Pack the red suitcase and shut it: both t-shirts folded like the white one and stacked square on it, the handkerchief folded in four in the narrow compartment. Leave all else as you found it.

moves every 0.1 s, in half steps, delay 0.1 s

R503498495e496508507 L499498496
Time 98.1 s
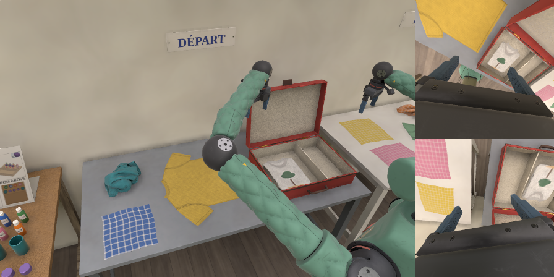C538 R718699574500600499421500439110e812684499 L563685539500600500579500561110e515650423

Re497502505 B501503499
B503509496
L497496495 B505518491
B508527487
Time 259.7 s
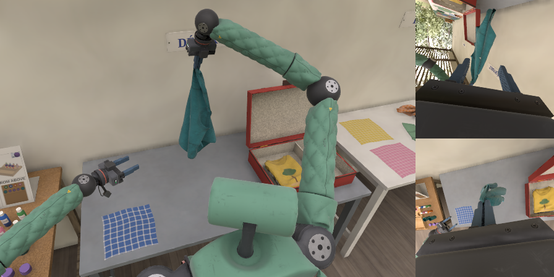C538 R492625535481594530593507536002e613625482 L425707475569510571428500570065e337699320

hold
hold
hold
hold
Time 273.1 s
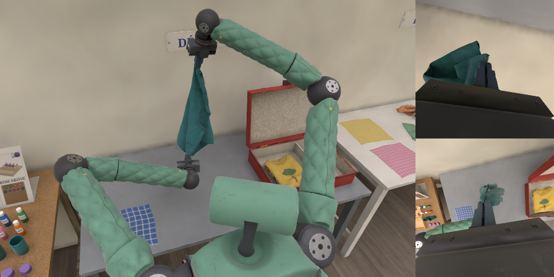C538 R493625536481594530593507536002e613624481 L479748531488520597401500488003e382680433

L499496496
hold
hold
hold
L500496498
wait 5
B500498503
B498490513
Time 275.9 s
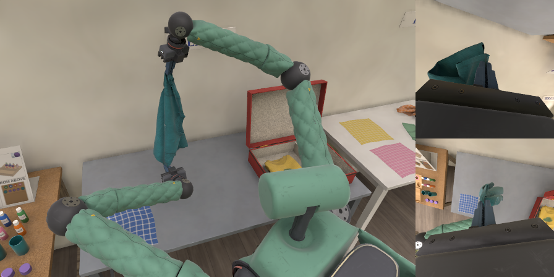C538 R464626520471594521573507568002e596624515 L453747511453520586412500452003e399680384

hold
hold
hold
hold
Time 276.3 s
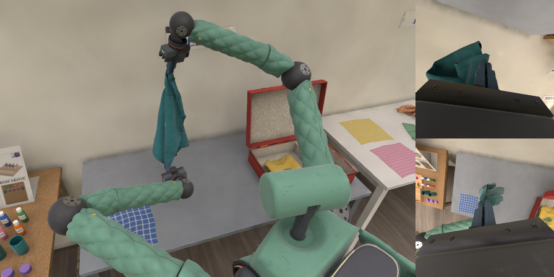C538 R465625520471594521573507568002e596624515 L453747511453520586412500452003e399680384

hold
hold
R503496497
hold
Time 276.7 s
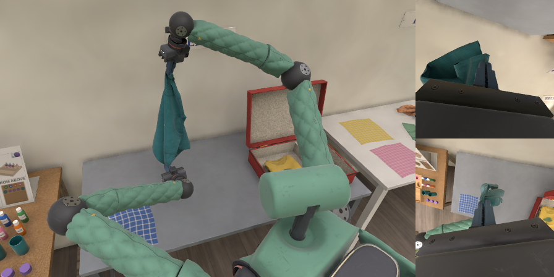C538 R465625520471594521573507568002e596624515 L453747511453520586412500452003e399680384

hold
hold
hold
hold
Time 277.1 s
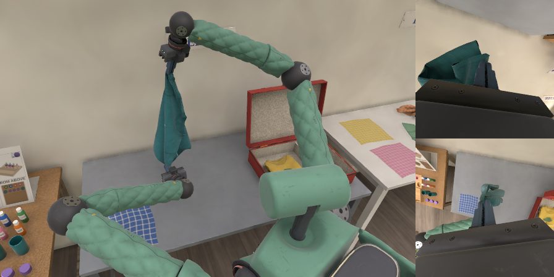C538 R465625520471594521573507568002e596624515 L453747511453520586412500452003e399680384

R504498509500502500500 L513490489496500499500
R509500523499502498500 L528482478491502496500
R517496539495504497500 L545476468485502492500
R523492551495506497500 L552476461483502492500
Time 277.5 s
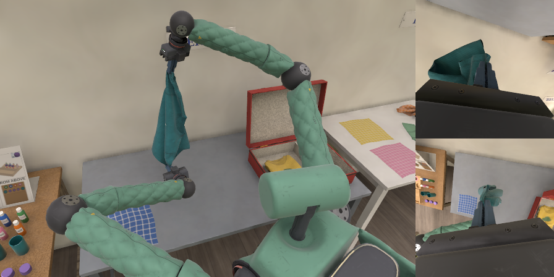C538 R466626524473594520574507567002e597625515 L457745508454525585412500453003e400678383

R523492557495506495500 L559472459481502493500e511460505
R521496557495506495500 L559472459480502491500e517458508
R522498555495508495500 L559470459480502491500
R522500553495508495500 L557468458480502491500
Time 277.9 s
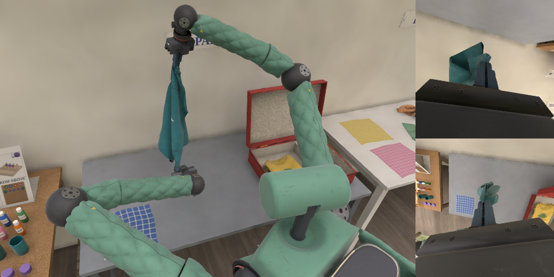C538 R471625537477596517577508563002e597627517 L469740499457539581411499454003e402669383

R521500550495506497500 L557466460481502491500
R520502552495506497500 L559460461481502491500
R523506549497506495500 L558460463480502491500
R521510548497508495500 L558458463480502491500
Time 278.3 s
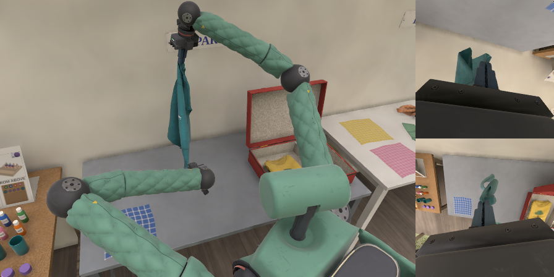C538 R475626549481597514581508559002e597629518 L482733491462553576410498456003e405659384

R521510548495508495500 L558454465480502491500e522454503
R522512544495506495500 L555454466480502491500e522456503
R523514542495506495500 L557450466480502491500
R523516542495508495500 L557450468481502491500
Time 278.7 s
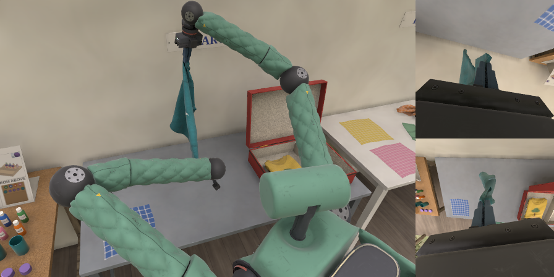C538 R480630560485598511584507554002e597631519 L494724484467566567409497458003e411648385

R521518540495508495500 L556448470481504491500
R522520538495506495500 L554448472480504491500
R522522536495506495500e485514505 L554444474480502491500
R525522535495508495500 L553442476481502491500
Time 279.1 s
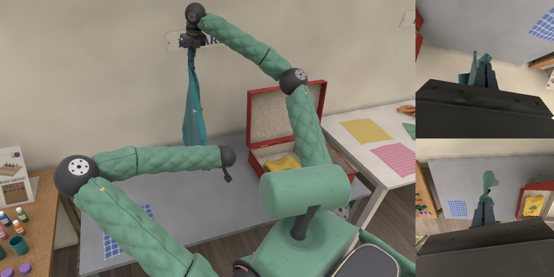C538 R485635569490599507587506550002e597634521 L506713478473578557408497461003e416639386

R526522531495508495500 L555442478481502491500
R526526531495506495500 L554442480480502491500
R526528529495506495500e488514505 L554440482480502491500e523480514
R525528526495506497500e491504502 L551438485481502491500e523482516
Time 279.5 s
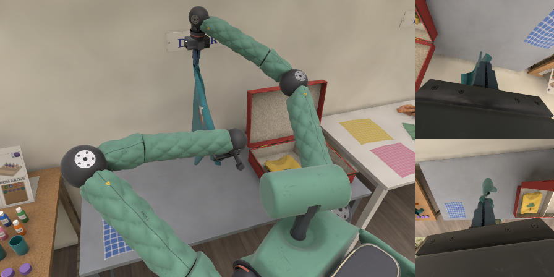C538 R491641577494600503589504545002e598636523 L518701474479587545407497462003e422632388

R527528525495508497500e493508504 L551434485481502491500e524486520
R527528523497508495500 L551434485481502491500e523492524
R528534521495506495500 L552434490480504491500e525494526
R526534519495506495500 L551434494480504491500e528492529
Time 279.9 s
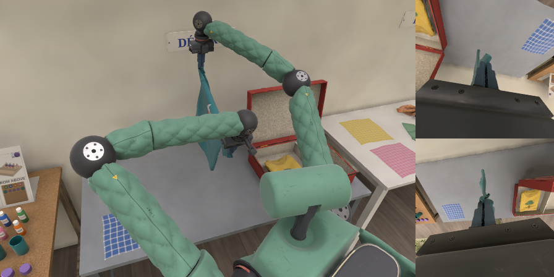C538 R497648583497600499592503540002e601637523 L530687472485593533407498464003e429626391

R529534517495508495500 L548434495481502491500e529494532
R532536514495508495500 L548430495481502491500e531496534
R531536509495506495500 L548430497480502491500e532498537
R529534507495506495500 L545432501481502491500e534498537
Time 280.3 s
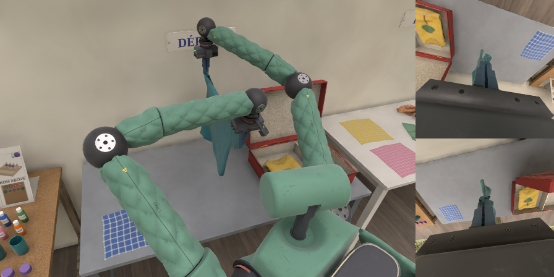C538 R503657588500600495594501535002e605641526 L540673472492598519406499467003e436622396

R524526504497506497500 L537446501485502492500e527500531
R518518502499504498500e493508504 L525460500489502493500
R509506498499502498500e485502501 L511476498
R501498494e481504502 L503490497
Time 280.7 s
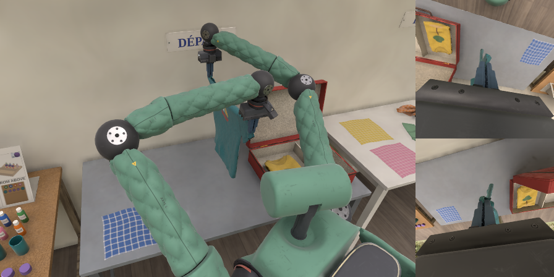C538 R508663590503600492595500532002e609643527 L547663473497600508405500468003e443620401

Re479508503
hold
hold
hold
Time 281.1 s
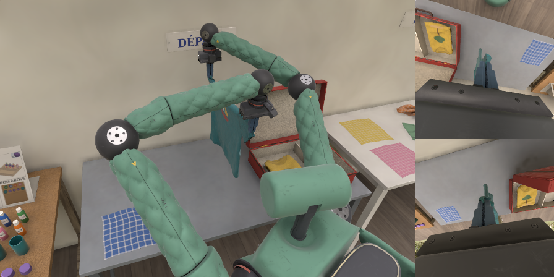C538 R508663589503600492595500532002e609643527 L547662473498600508405500468003e443620401

hold
R497496495 L501496494
L501496494
hold
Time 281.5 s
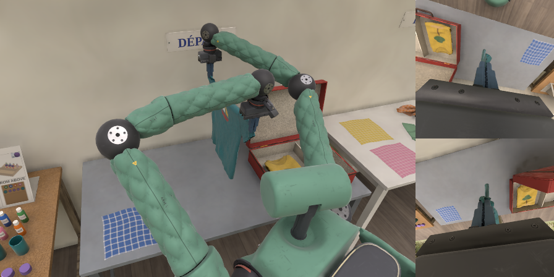C538 R508663589503600492595500532002e609643527 L548662473497600508405500468003e443620401

hold
R501496496
hold
hold
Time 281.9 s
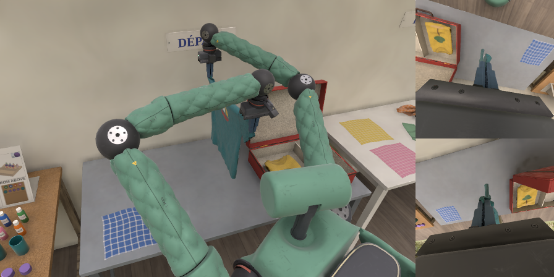C538 R508663589503600492595500532002e609643527 L548662473497600508405500468003e444620401

hold
hold
hold
hold
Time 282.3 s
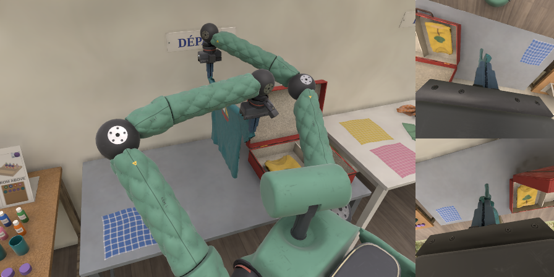C538 R508663589503600492595500532002e609643527 L548662473497600508405500468003e443620401

hold
hold
hold
hold
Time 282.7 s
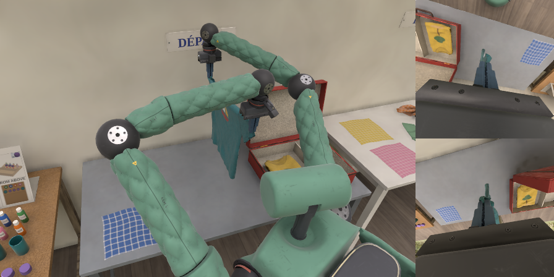C538 R508663589503600492595500532002e609643527 L548662473497600508405500468003e443620401

hold
hold
hold
hold
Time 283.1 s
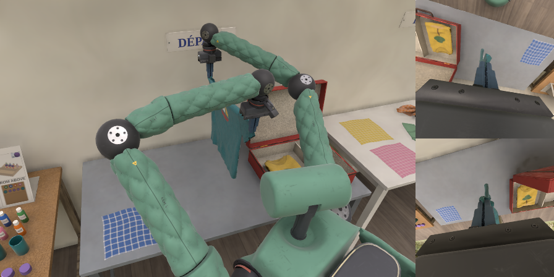C538 R508663589503600492595500532002e609643527 L548662473497600508405500468003e443620401

hold
hold
hold
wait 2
R514502501 L514502501
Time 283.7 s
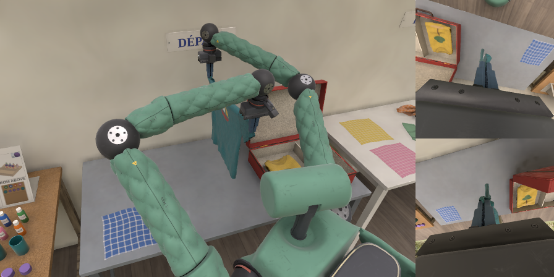C538 R508663589503600492595500532002e609643527 L548662473497600508405500468003e443620401

R530508505 L529510507498500500500
R548518514 L548520514
R557526518502500500500 L558528516498500500500e538512546
R560534516 L560536516498500500500e540514547
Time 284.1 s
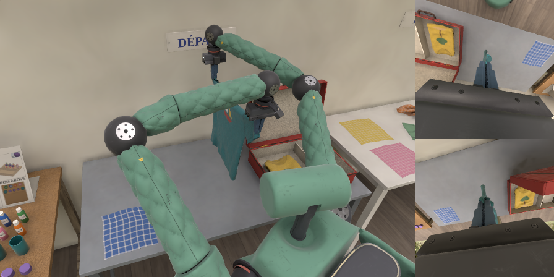C538 R515666592503600492595500532002e614645528 L555666476498600507405500468003e448620406

R554536513502500500500 L554538513498500500500e538520548
R549542512502500500500 L551544512499500498500e535526550
R545544511502500500500 L547546511499500498500e534526547
R544548513 L545550511e536528548
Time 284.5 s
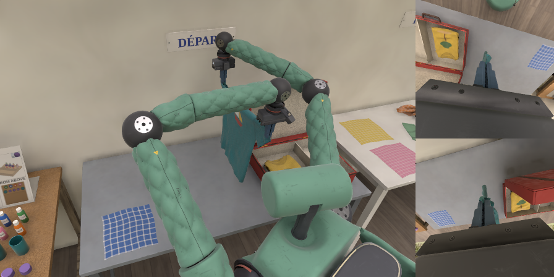C538 R527676596503600493595500532002e626650529 L567675480498600505405500468003e457622414

R544552513 L545552511e534528545
R537556509 L537558509e527530541
R527560507 L526562504e516534537
R508566500502500499500 L507568498501500496500e493540529
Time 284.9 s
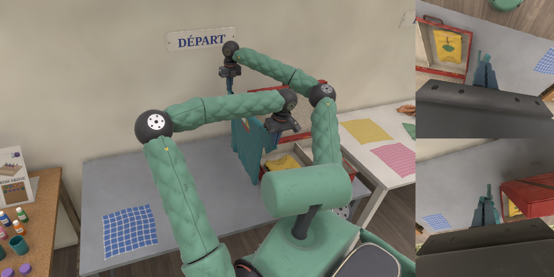C538 R535688599502600493595500532002e635656530 L576688483498600505405500468003e464625422

R489564493503500495500 L489566493504500493500e473546518
R472560487504500493500 L472560487505500489500e455548508
R463556483502500492500 L463556483505500489500e446552501
R455542481502500492500 L453542481503500488500e436548491
